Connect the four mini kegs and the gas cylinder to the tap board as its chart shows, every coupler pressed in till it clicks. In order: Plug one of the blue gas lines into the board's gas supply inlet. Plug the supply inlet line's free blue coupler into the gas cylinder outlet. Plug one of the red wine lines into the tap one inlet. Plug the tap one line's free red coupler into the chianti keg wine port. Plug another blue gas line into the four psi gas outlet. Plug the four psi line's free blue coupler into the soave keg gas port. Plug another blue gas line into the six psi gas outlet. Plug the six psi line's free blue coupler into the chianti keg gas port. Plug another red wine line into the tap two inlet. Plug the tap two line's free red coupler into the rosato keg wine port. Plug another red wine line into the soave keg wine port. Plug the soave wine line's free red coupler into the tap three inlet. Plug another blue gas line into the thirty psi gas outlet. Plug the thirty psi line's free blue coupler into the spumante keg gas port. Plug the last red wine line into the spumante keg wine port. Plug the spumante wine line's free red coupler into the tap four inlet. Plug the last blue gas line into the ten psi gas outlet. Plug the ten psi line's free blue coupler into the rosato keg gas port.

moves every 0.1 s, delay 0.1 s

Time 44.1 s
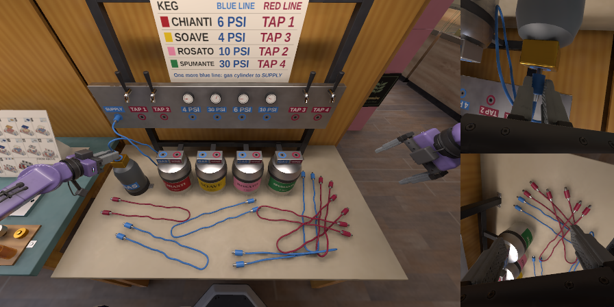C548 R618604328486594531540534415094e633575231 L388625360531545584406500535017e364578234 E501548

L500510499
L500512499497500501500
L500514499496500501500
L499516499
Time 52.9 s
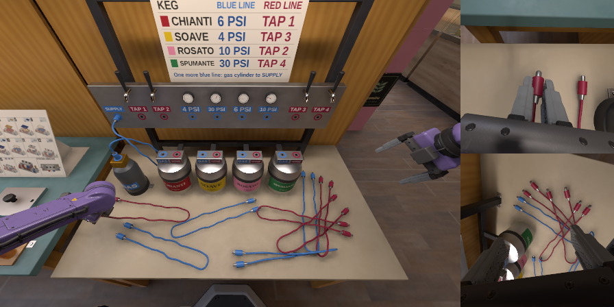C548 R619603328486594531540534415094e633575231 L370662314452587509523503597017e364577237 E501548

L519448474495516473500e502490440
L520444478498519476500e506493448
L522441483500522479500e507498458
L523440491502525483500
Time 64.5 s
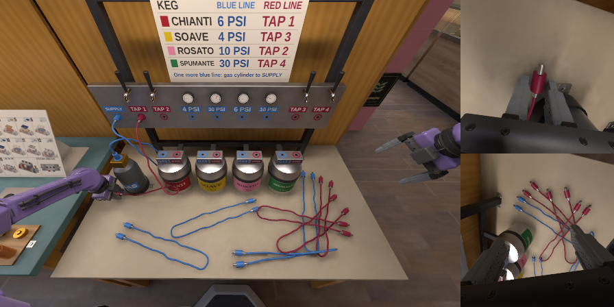C548 R619603328486594531540534415094e633575231 L371682348500597526499474597025e372582265 E501548

hold
hold
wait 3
L500495494
L500489486
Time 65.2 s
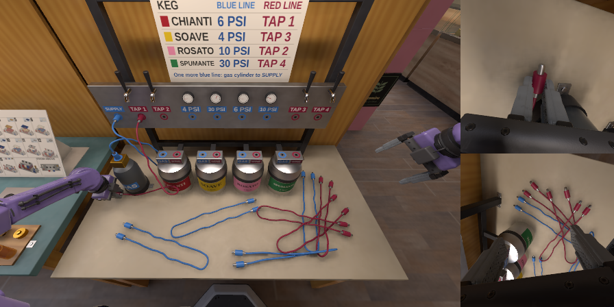C548 R619603328486594531540534415094e633575231 L371682348500597526499474597017e372582264 E501548

L500480475
L501473464498500500500
L504470450493499499500
L507471438488497498500
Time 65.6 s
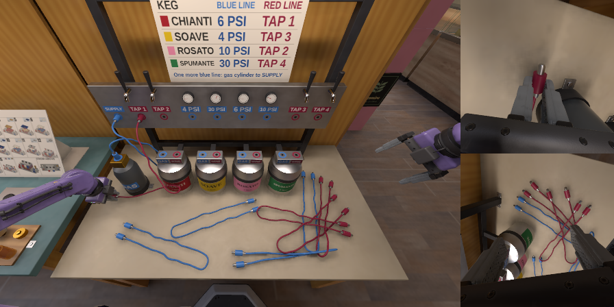C548 R619603328486594531540534415094e633575231 L371676341500597526499474597017e368579255 E501548

L512472432484495497500
L518473431482493496500
L527472436482491494500e498498460
L537473443484488492500e500497466
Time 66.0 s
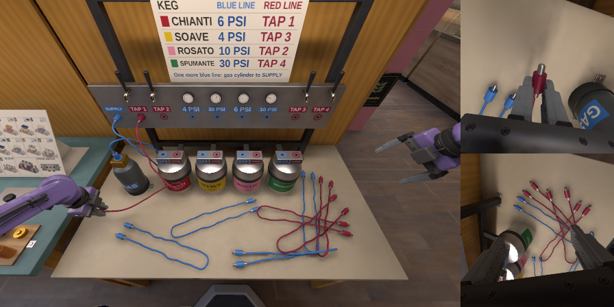C548 R619603328486594531540534415094e633575231 L376664315502600508491492599017e364578232 E501548

L550475459489486489500e501496477
L561480477494484486500
L567484500501483483500
L568488519506484480500
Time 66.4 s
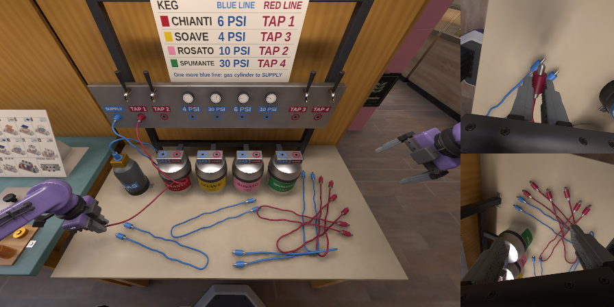C548 R618603328486594531540534415094e633575231 L394655302515599498474506596017e365577225 E501548

L565490533511485479500
L561489541514486478500
L556485545516487478500
L551481548518488477500
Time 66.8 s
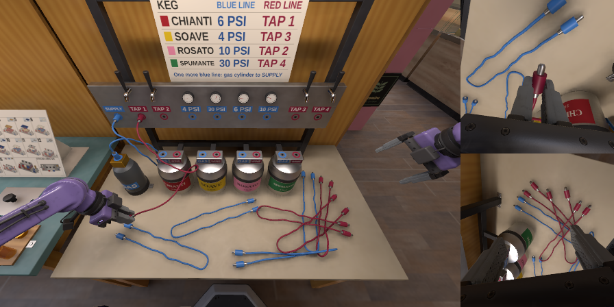C548 R619603328486594531540534415094e633575231 L414652311535593513459503591017e364577229 E501548

L546477549519488477500
L542473551520488476500
L538468551520489476500
L533466548520490476500
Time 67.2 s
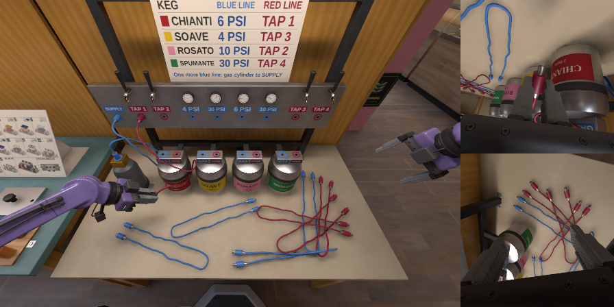C548 R619603328486594531540534415094e633575231 L433643331557571541445497583017e364577239 E501548

L524470539517491480500
L516476530514492484500
L510481522511494488500
L508483519509495490500
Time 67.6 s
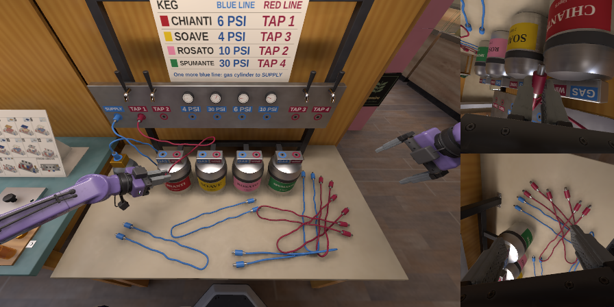C548 R618603328486594531540534415094e633575231 L441634343566548557437495577017e365577244 E501548

L506485518508496491500
L506485517507496491500
L505486516507497492500
L505485516508497492500
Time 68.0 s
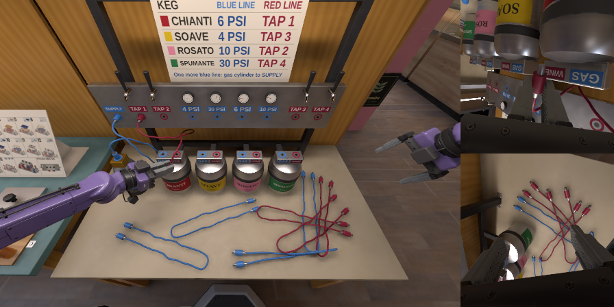C548 R619603328486594531540534415094e633575231 L444628350568533566431496573017e366579248 E501548

L504485516508496491500
L504484517508496490500
L502483521509496489500
L501483524510495488500
